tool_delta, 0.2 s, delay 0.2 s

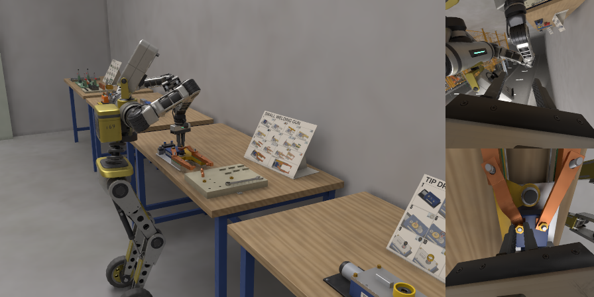R -240 726 2367, 0 100 0, -76 0 -65, 16. L -293 421 2529, 20 6 -98, 89 -43 16, 56. Base. Camera 1664, 0 30 95, 100 0 0

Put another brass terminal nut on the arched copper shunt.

R499501500500500497515 L500500500 B500500500
